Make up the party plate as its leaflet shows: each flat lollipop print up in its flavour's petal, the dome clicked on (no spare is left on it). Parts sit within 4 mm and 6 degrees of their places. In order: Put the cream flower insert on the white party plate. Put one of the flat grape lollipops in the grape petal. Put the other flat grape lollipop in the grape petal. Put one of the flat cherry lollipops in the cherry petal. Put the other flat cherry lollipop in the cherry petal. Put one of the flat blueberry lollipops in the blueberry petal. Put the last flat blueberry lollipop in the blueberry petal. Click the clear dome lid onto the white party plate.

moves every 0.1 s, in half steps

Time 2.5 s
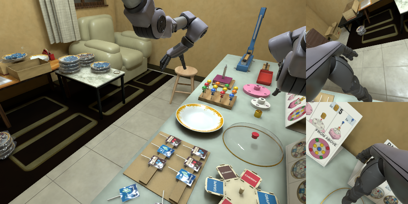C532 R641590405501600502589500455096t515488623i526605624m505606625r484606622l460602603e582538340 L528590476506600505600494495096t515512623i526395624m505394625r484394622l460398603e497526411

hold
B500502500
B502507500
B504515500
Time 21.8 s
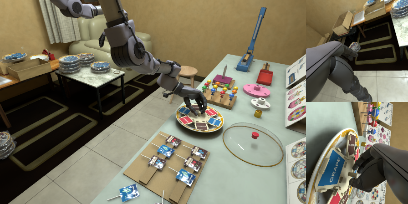C532 R558627429540559429587500549026t515526625i522566626m505566625r488562622l469561610e480546397 L425590577506600505600494496096t515512623i526395624m505394625r484394622l460398603e395526513

Rt500496500r499509500
Rr499507500l499507500
hold
hold
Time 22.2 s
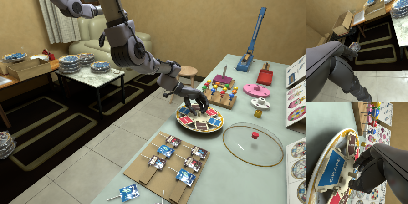C532 R558627429540559429587500549033t515523625i523570626m505571625r487570622l467571610e480546397 L425590577506600505600494496096t515512623i526395624m505394625r484394622l460398603e395526513

hold
R500494502
R500486502
R500468504
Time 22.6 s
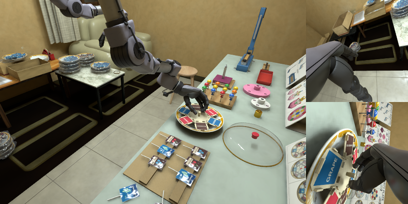C532 R558625430540559429587500549033t515523625i523570626m505571625r487571622l467571610e480546396 L425590577506600505600494496096t515512623i526395624m505394625r484394622l460398603e394526513

R497452510
R493442515
R491440517
R491452513
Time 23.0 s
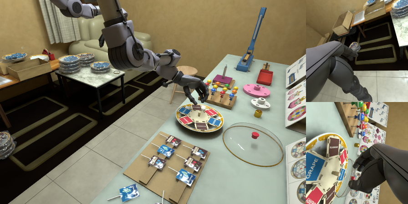C532 R557614432540559430587500549033t515523625i523570626m505571625r487571622l467571610e479545390 L425590577506600505600494496096t515512623i526395624m505394625r484394622l460398603e395526513

R493470509
R496486506
hold
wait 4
R502500502
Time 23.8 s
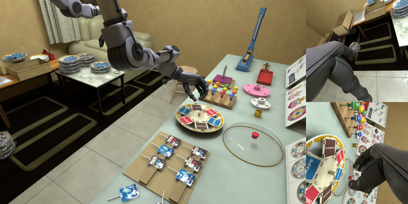C532 R556610434540559429587500549033t515523625i523570626m505571625r487571622l467571610e479545390 L425590577506600505600494496096t515512623i526395624m505394625r484394622l460398603e395526513

hold
hold
hold
hold
B496496504
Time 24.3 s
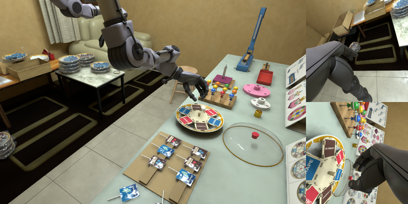C532 R556610434540559429587500549033t515523625i523570626m505571625r487571622l467571610e479545390 L425590577506600505600494496096t515512623i526395624m505394625r484394622l460398603e395526513

B489491512
B481484522
B473478530
B467473537
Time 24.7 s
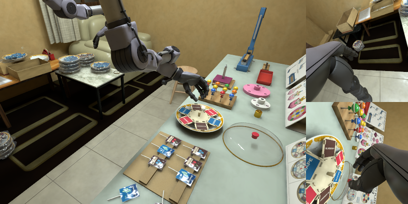C532 R557610434545559432583500555033t515523625i523570626m505571625r487571622l467571610e483545385 L416590567506600506600494503096t515512623i526395624m505394625r484394622l460398603e391526502

R500500496 B462468543
B458463549
B454459553
B451457556
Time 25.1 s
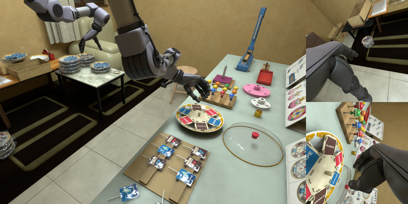C532 R559610432555559440574500567033t515523625i523570626m505571625r487571622l467571610e492545373 L399590543505600507598494518096t515512623i526395624m505394625r484394622l460398603e384526476

B449456559
B450456559
B451456558
B452457556
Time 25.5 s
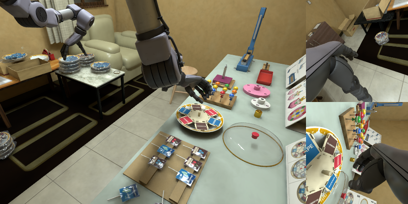C532 R561610431564559451561500579033t515523625i523570626m505571625r487571622l467571610e506545362 L384590511503600507593494536096t515512623i526395624m505394625r484394622l460398603e381526444

B454459553
B459464547
B464469541
B470475535
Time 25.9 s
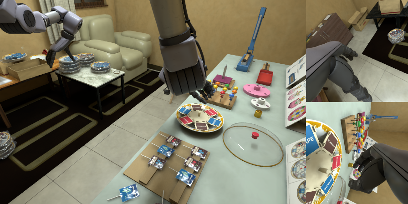C532 R563610431571559460549500587033t515523625i523570626m505571625r487571622l467571610e519545354 L377590485502600508587494548096t515512623i526395624m505394625r484394622l460398603e384526416

B476480528
B484486519
B491493510
hold
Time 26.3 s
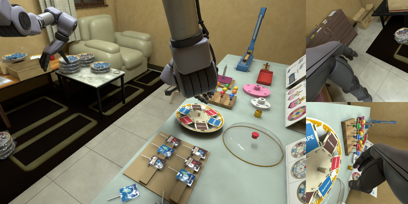C532 R564610431573559464545500590033t515523625i523570626m505571625r487571622l467571610e525545351 L376590476502600508585494553096t515512623i526395624m505394625r484394622l460398603e386526405

hold
hold
hold
hold
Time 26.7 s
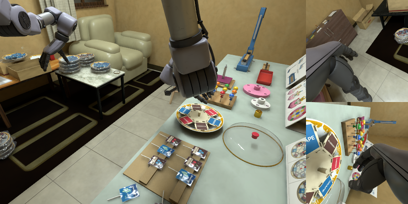C532 R564610431572559464545500589033t515523625i523570626m505571625r487571622l467571610e525545351 L375590476502600508585494553096t515512623i526395624m505394625r484394622l460398603e386526405

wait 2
Ri500501500m500499500
Rt500493501i501509501m500493496r500496498l500499500
Rt500481501i502521501m500478480r501482487l502488496
Rt500471499i503529499m500476463r502469466l505473483
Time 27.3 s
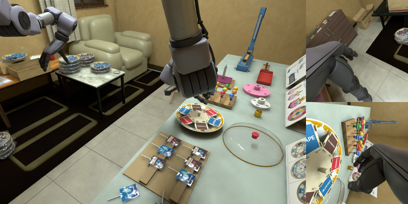C532 R564610431572559464545500589040t515515626i523580627m505560618r488564618l468567609e525545351 L375590476502600508585494553096t515512623i526395624m505394625r484394622l460398603e386526405

Rt500473497m500484461r501474456l506468462
Ri501514497m500495472r500489463l503481460
Rr500499481l500495470
Rm500499494r500500493l500500489
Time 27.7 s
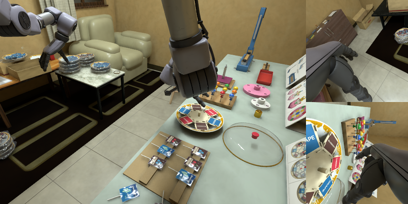C532 R564610431572559464545500589069t515490623i526603625m505544578r489539572l473537568e525545351 L375590476502600508585494553096t515512623i526395624m505394625r484394622l460398603e386526405

Rt500499500i500501500r500501496l500500495
hold
Rr500501498l500501498
hold
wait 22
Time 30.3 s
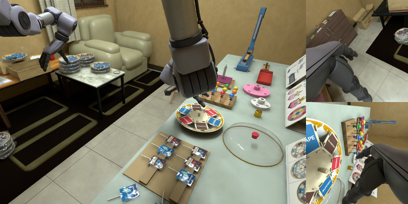C532 R564610431572559464545500589071t515488623i526605624m505543575r489540566l473538559e525545351 L375590476502600508585494553096t515512623i526395624m505394625r484394622l460398603e386526405

R497496488502490498500t500506501i499494501
R494494475506474494500t500510501i499491501
R493494455507454491500t500512501i499489501
R492492445505436486500t500511499i499490500
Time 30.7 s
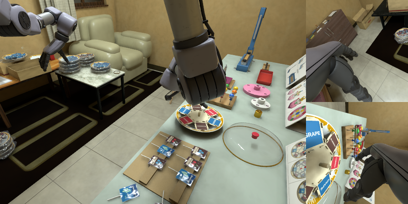C532 R563608426580557481527495596057t515498624i525596626m505543574r489540566l473538559e528544338 L375590476502600508585494553096t515512623i526395624m505394625r484394622l460398603e386526405

R490496443501422486500t500510493i499490495
R488502445493416487500t500510489i499490490
R484508447487414489500t501510486i500491487
R480512446481414492500t501504493i500496493
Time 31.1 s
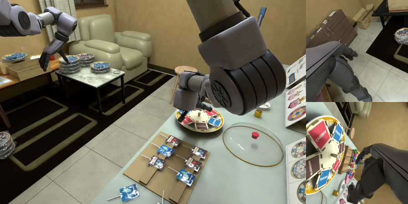C532 R560608416582549529466500594035t515512614i524581616m505543574r489540566l473538559e540530316 L375590476502600508585494553096t515512623i526395624m505394625r484394622l460398603e386526405

R476518446476416500500t500503495i500496494
R474522446471420506500t500503500i500497499m500500499r500500499
R481516458477444506500t500501498i500499498m500501500r500500499
R488508479488470505500t500502500i500499500
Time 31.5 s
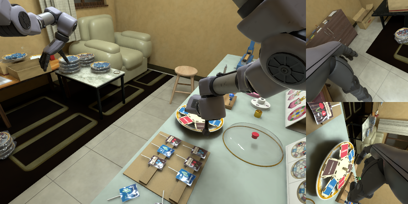C532 R554612406557558558423513562030t516516610i524577611m505543574r489540566l473538559e554516312 L376590476502600508585494553096t515512623i526395624m505394625r484394622l460398603e386526405

R491506487492480505500t500505499i500496499m500500498r500500498l500500498
R493504485492484505500t500500499i500500499m500499500r500500501l500500501
R495504484492484503500t500498499r500500501l500500501
R493504485492484503500m500500501l500500501
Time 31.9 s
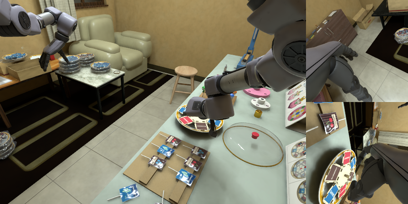C532 R551613403547564561415514550028t516517608i524577610m505543574r489540566l473538560e558512313 L375590476502600508585494553096t515512623i526395624m505394625r484394622l460398603e386526405

R491504485492484503500
R493504487494484506500
R493504485494482506500e495500492 Le500500498
R488504475488476505500e501492492
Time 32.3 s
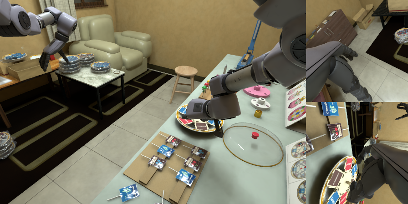C532 R549614400537568563409514538030t516515608i524577610m505543574r489540566l473538560e560510314 L375590476502600508585494553096t515512623i526395624m505394625r484394622l460398603e386526405

R477504458481462509500e521476510
R474502450477452510500e530472520
R473502438473442510500
R470506421469432506500
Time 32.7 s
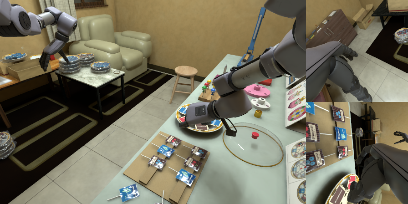C532 R543616389511580559401511503030t516515608i524577610m505543574r489540566l473538560e564505317 L375590476502600508585494553096t515512623i526395624m505394625r484394622l460398603e386526405

R473512408466424499500
R477518404465426491500
R477522404461432485500
R477526406459442481500
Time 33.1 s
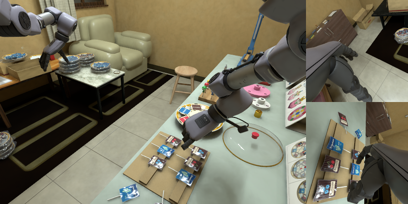C532 R536620367489593535416509447030t516515608i524577610m505543574r489540566l473538560e560510314 L375590476502600508585494553096t515512623i526395624m505394625r484394622l460398603e386526405

R474532418458458477500
R471538430456472472500
R468536447464486477500
R469530465473496484500
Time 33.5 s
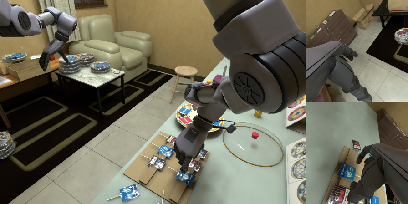C532 R531627350500600505431503428030t516515608i524577610m505543574r489540566l473538560e540526308 L375590476502600508585494553096t515512623i526395624m505394625r484394622l460398603e386526405

R479520484483500491500
R488510497
hold
R500500500
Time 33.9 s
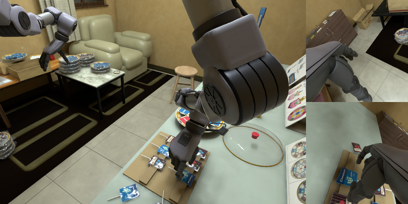C532 R529630348504600497431501427030t516515608i524577610m505543574r489540566l473538560e533531309 L375590476502600508585494553096t515512623i526395624m505394625r484394622l460398603e386526405

hold
hold
hold
R498500500
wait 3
R500506500t500498503i500502503
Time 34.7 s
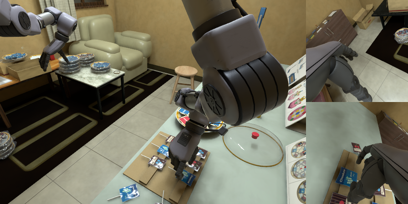C532 R529630347504600497431501427030t516515608i524577610m505543574r489540566l473538560e532531309 L375590476502600508585494553096t515512623i526395624m505394625r484394622l460398603e386526405

R502516500
R504526500500498500500i500501502
R504534500
R504534502500498500500
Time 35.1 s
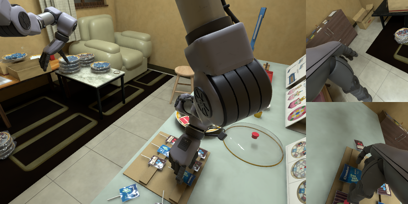C532 R530636347504600497432501427033t516513611i524579613m505543574r489540566l473538560e530534311 L375590476502600508585494553096t515512623i526395624m505394625r484394622l460398603e386526405

R502528500
R502518500
R500510500
hold
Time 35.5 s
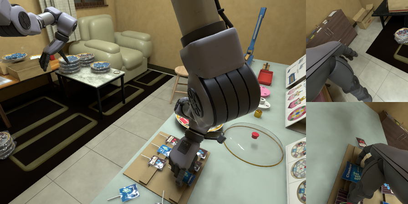C532 R530639348504600497432500426033t516513611i524579612m505543574r489540566l473538560e528536314 L375590476502600508585494553096t515512623i526395624m505394625r484394622l460398603e386526405

hold
Rt500502498i500498498
Rt500505498i500495498
hold
Rt500501500i500499500
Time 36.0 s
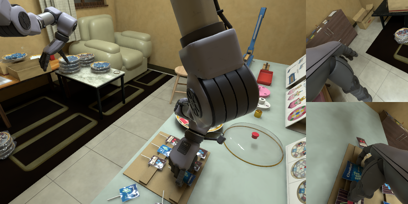C532 R530639348504600497432500426028t516517609i524576610m505543574r489540566l473538560e527536314 L375590476502600508585494553096t515512623i526395624m505394625r484394622l460398603e386526405

Rt500503499i500497499m500500498r500500498l500500498
R500498500m500500497r500500497
R502492500m500500497l500500497
R506476506502506502500m500500497r500501498
R509462517502518504500t500502500i500498500r500501498l500501498
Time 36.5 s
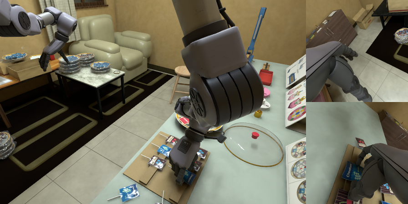C532 R530638348504600497432501427026t516518608i523574609m505543571r489540563l473538557e530535313 L375590476502600508585494553096t515512623i526395624m505394625r484394622l460398603e386526405

R509454535502538504500
R510450555502556502500t500502500m500500499
R510454573502572498500i500497500
R508464583500582494500
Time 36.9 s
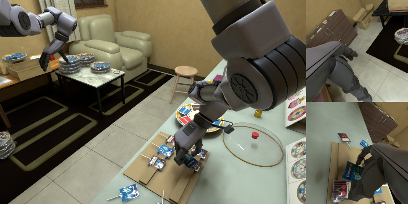C532 R532627359503600498408502460025t515519608i523574609m505544569r489541561l473539555e545525314 L375590476502600508585494553096t515512623i526395624m505394625r484394622l460398603e386526405

R507476585498586494500
R509482589498586494500
R509486587500586494500i500499500m500500501
R509488587500586494500r500500501l500500501
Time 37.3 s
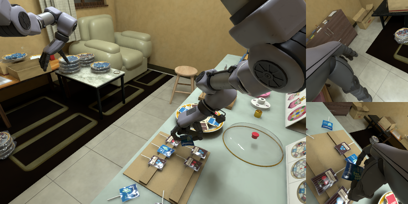C532 R534623376506600494401507515025t515519609i523573610m505544569r489541561l473539555e553521317 L375590476502600508585494553096t515512623i526395624m505394625r484394622l460398603e386526405

R512492583502582496500m500500502
R513492585504582498500t500501500r500499502l500499502
R512494577504576500500m500500502
R512496575506574502500i500499499
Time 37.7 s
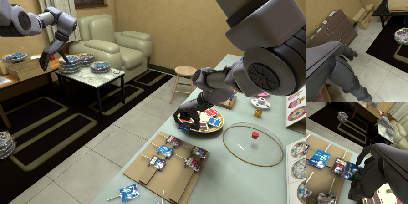C532 R537621395502600491433508573025t515519609i523573610m505543571r489540563l473538557e550523318 L375590476502600508585494553096t515512623i526395624m505394625r484394622l460398603e386526405

R514496573506572502500r500500501l500500501
R515498569504568502500m500500501
R511500567504564502500r500500501
R511500567506562502500
